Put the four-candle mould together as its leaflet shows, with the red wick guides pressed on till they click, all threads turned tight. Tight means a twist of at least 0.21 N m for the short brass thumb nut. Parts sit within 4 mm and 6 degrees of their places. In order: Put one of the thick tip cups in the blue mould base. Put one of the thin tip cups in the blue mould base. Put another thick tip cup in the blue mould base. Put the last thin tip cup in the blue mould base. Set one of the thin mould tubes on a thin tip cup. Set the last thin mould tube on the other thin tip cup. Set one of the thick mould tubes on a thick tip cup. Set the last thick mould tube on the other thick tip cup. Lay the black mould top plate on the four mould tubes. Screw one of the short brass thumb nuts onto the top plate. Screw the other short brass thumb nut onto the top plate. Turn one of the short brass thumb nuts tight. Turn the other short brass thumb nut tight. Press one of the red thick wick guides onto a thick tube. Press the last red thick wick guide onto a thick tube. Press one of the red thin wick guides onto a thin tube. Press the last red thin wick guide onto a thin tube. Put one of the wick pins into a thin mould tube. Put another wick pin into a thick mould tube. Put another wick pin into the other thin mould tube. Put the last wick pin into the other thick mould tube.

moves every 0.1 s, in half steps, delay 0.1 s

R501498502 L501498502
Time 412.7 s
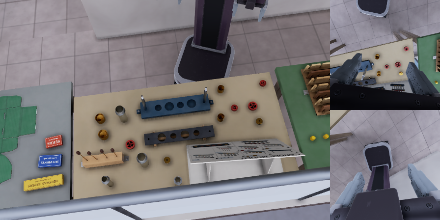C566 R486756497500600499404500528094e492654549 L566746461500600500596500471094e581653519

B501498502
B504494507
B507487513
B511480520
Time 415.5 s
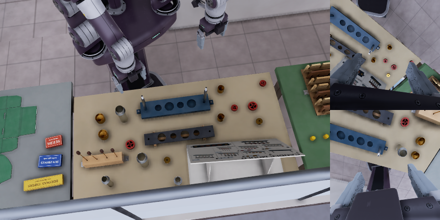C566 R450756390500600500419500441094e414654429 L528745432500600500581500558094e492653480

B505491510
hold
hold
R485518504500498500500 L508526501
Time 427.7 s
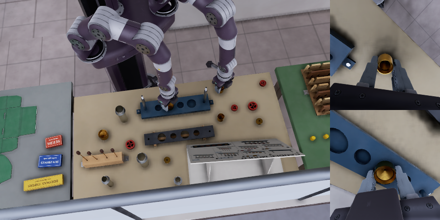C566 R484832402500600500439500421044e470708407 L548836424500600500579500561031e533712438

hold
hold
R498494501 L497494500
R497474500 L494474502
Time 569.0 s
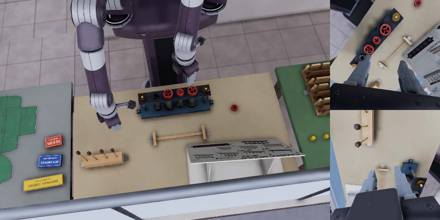C566 R434775356500600500461501592039e434663398 L502754396500600500562500421057e515639432

R480506490 L517520502
R458512477 L535542504
R439518466 L556562505
R427518460 L569572506
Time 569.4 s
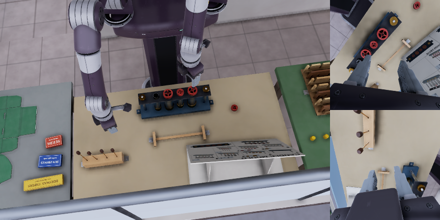C566 R428777353501600500461500592039e432665396 L508761397500600500562500421057e517642429

R420514457 L577574510
R418508457 L581572512
R416512458 L587568512
R418518457 L588566511
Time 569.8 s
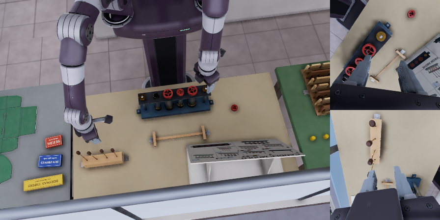C566 R411780343501600500461500592039e422674391 L524778398499600500562501421057e524652417

R426528461 L586568508
R436536465 L582574509
R450534473 L575580506
R467524482 L568582504498500501500
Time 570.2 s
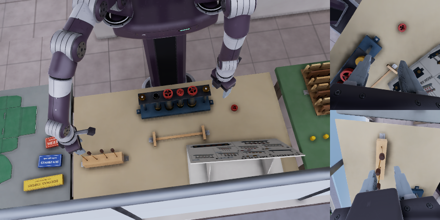C566 R395787334501600500461500592039e412687387 L542794400500600500562500421057e540665407

R484510495 L564584505
L562590506
R501496502 L558588504
L551586504
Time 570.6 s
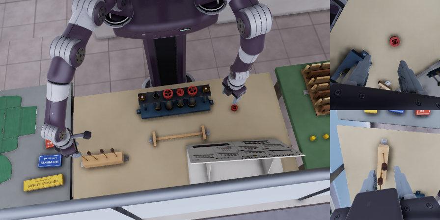C566 R392789332500600500461500592039e410693386 L556813400499600500562501421057e554684404

Re502506499 L534570502e535572484
L518550501
L508528501
hold
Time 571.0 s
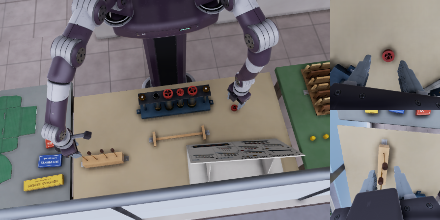C566 R392789332500600500461500592039e410693386 L562827401499600500562501421057e563700402

hold
hold
hold
hold
hold
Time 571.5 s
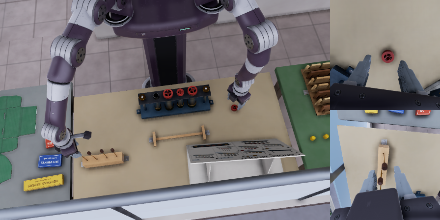C566 R392789332500600500461500592039e410693386 L562828401500600500562500421057e563701402

L500498500
hold
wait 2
L503514498
L505532494
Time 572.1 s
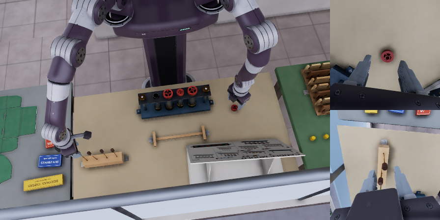C566 R392789332500600500461500592039e410693386 L562828400500600500562500421057e563701402

L504540495
L502538496
L502530499
L501522502
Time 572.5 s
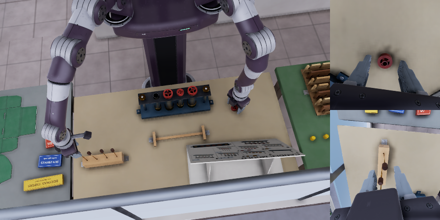C566 R392789332500600500461500592039e410693386 L563836399499600500562500421057e563709402

L500512503
L500502503
hold
L501498502500500500460
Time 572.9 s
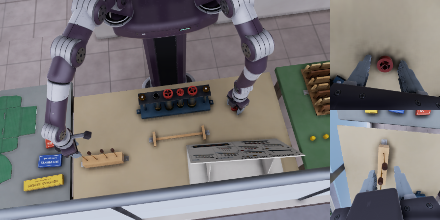C566 R392789332500600500461500592039e410693386 L563839399500600500562500421057e563712402

L500498503500500500460
L500498503500500500464
hold
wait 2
L495472496
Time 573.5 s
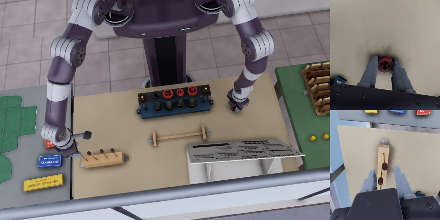C566 R392789332500600500461500592039e410693386 L563839399500600500562500421031e563712402

L485442494
L462428486
L440422477
L428422471
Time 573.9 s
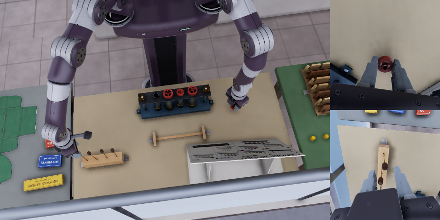C566 R392789332500600500461500592039e410693386 L559829397500600500562500421031e559702400

L422426469
L419430468
L417434470e418440504
R502498503 L414438475
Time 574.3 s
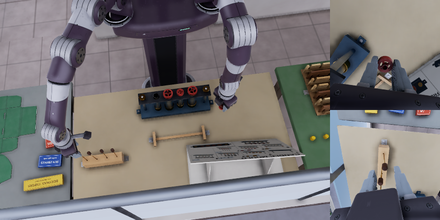C566 R392789332500600500461500592039e410693386 L542813389500600500562500421031e542686397

L410440480
L406442481
L402448486
L398456497500500500500
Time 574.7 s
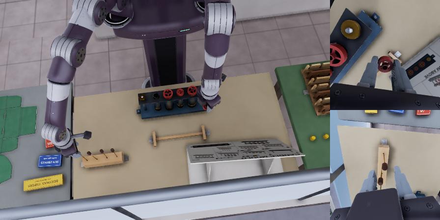C566 R392789332500600500461500592039e410693386 L523800384500600500562500421031e525675400

L395464506
L394472519
L394480529501500502500
L396488538
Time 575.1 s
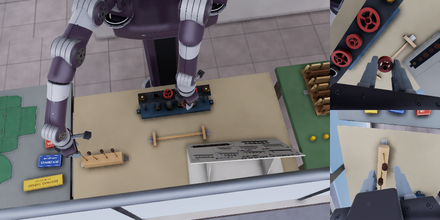C566 R392790332500600500461500592039e410693386 L500792385501600499562499421031e507669407

L397494540
L398502541
L407508540
L428516531
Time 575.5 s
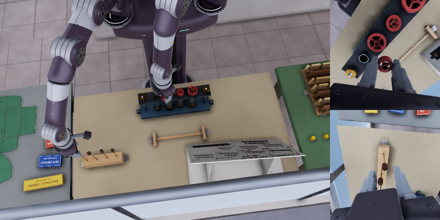C566 R392790332500600500461500592039e410693386 L478791393501600500562499421031e492669414

L456520521
L480516513
hold
hold
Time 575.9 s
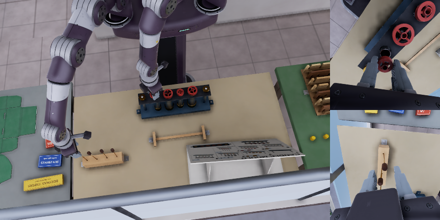C566 R392790332500600500461500592039e410693386 L466795398500600500562500421030e484673417

hold
hold
hold
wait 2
L502498503
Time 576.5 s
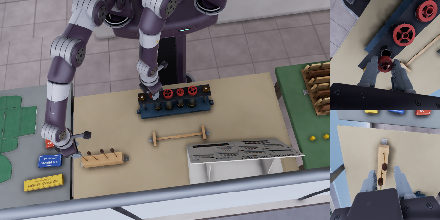C566 R392790332500600500461500592039e410693386 L467795398500600500562500421030e484673417

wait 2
L508502507
L514506512
L513510510
R502500503 L509514508
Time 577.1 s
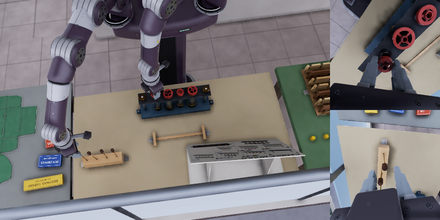C566 R392790332500600500461500592039e410693386 L468796399500600500562500421030e484673417

R500514503 L506518505
R497530502 L502518503
R498532501 L501518502
R501526502500500500461 L502520503
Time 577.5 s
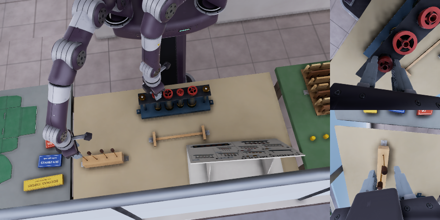C566 R391794332500600500461500592039e410697386 L469800400500600500562500421030e483676416

R502514503 L502518503
L504518505
L504520505
hold
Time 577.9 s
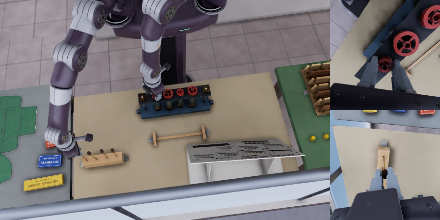C566 R392797332500600499461501592012e409700385 L469802400500600499562500421031e483678416

hold
R500500503501500502500 L504516505
hold
hold
L504508505
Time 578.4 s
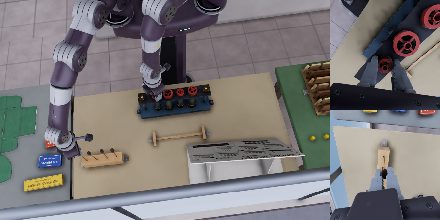C566 R391797332500600499461501592012e409700385 L469802400500600500562500421030e483679415

L504502505
L504498505
L502494503
hold
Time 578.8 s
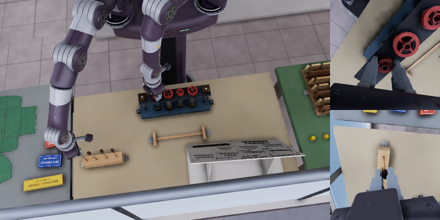C566 R391797332500600499461501592012e409700386 L469802400500600500562500421030e483678416

hold
L501494502500500500510
hold
hold
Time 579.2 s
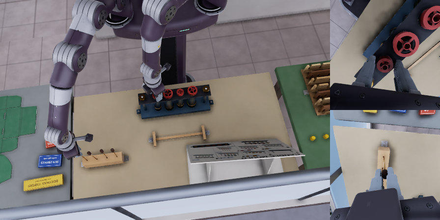C566 R391797332500600499461501592012e409700386 L469802400500600500562500421040e483678416

L502498503
R502486503 L502484503
R502460503 L502460503
R501430504 L518446507
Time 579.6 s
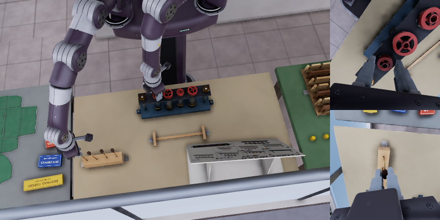C566 R391795332500600499461501592012e409699386 L469799400500600500562500421040e483677416

R502412503 L545448516
R511414514502496499500 L572462523500500500509
R527426532503492500500 L593478530
R542446546500488500500 L598492531
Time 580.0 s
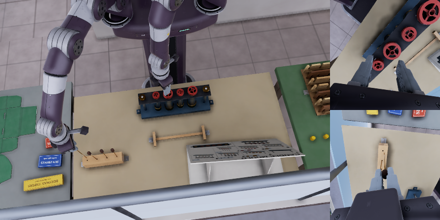C566 R393778334500600499459501591013e411685388 L480789403499600500561500421049e490666418

R552460559502488499500 L597498530
R556470568502488499500 L594498529
R562476573502486499500e530434530 L596500531e567498492
R570480577502486499500e536438531 L602502533e579500488
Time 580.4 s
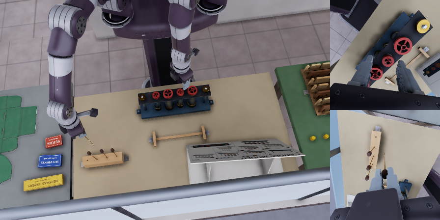C566 R404771347500600499451501587013e416669396 L501789409500600500561500421049e502663415

R578480571503486500500e540450533 L605500534
R584480565503484500500e545458534 L605500534
R590480560502484499500e547462532 L604506532
R594480555502486499500e548466531 L604514532
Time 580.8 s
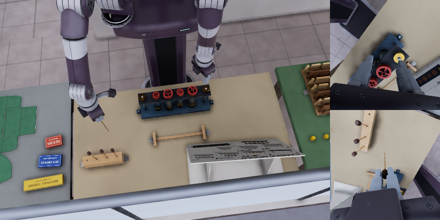C566 R420767361499600499441500581013e426657403 L523789416499600500561501421049e521662413

R596482548502486499500e550472530 L602526533
R595482544502484499500e549478528 L598536531
R595480544502484499500 L594544529
R596478545500486497500 L592550529
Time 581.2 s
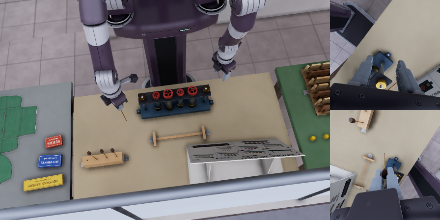C566 R440763371499600500433499574013e437650410 L545796421499600500561501421049e546668412

R594476549502486496500 L586556528
R590474553502484496500 L576556525
R584476552502484499500 L557544520
R574478549502488499500 L538532514
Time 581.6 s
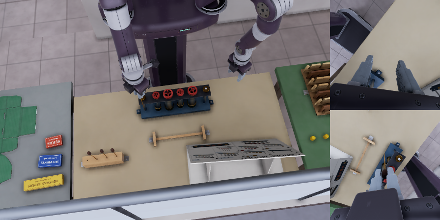C566 R460758382499600499425500566013e447645419 L563807427499600500561501421049e569680417

R557482540500490497500 L518516507
R539486528500492497500
R518492514
hold
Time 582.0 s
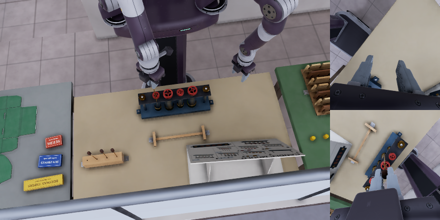C566 R472755390499600499420500560013e452643426 L567810428500600500561500421049e574685420

hold
hold
hold
hold
R495500504
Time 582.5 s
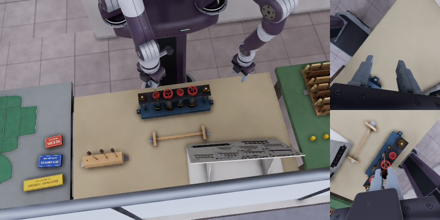C566 R472755390500600500420500560013e452643426 L567810428500600500561500421049e574685420

L497498500
hold
hold
R496498505
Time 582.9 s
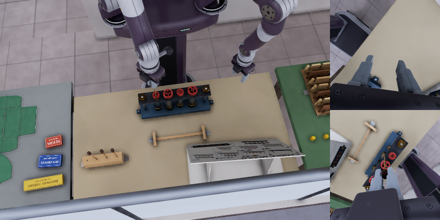C566 R472755390500600500420500560013e452643426 L567810428500600500562500421049e574685419

R496498521
R493498538498500501500
R490498547
R490500547498500501500
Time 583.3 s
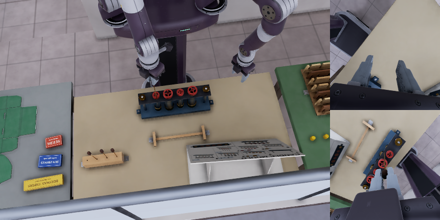C566 R471755395499600499420500560013e452641428 L567810428500600500562500421049e574685419

R492502533
R496504518
R498504507
R497506500
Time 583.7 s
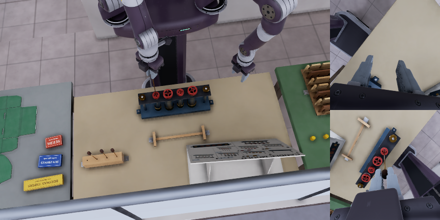C566 R470756401499600498420500560013e451640432 L567810428500600500562500421049e574685419

R497508500
R497512502
R497522502
R497534502
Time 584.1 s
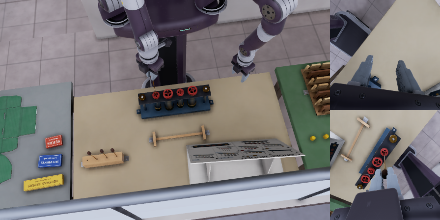C566 R470758400499600499420500560013e452641431 L567810428500600500562500421049e574685419

R498548501
R498562501
R498570501
R497574502
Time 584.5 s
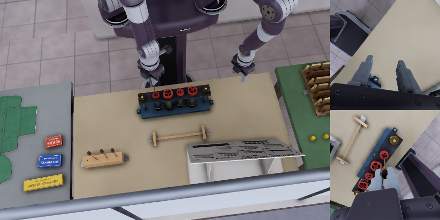C566 R470770400499600499420500560013e456648423 L567810428500600500562500421049e574685419

R497574502
R497572502
R495570504
R497562502
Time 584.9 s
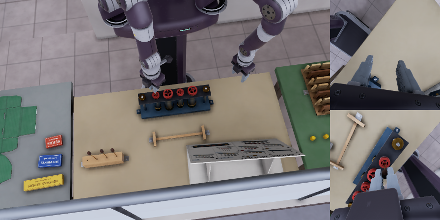C566 R470787400499600499420500560013e462661414 L567810428500600500562500421049e574685419

R498548504
R498530504
R497514502
hold
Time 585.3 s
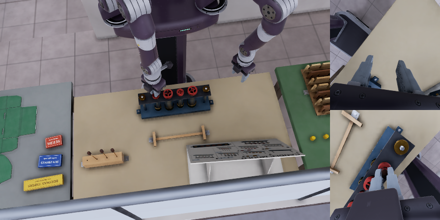C566 R470796400499600498420500560013e463671412 L567810428500600500562500421049e574685420

hold
hold
R495504504501500502510
hold
hold
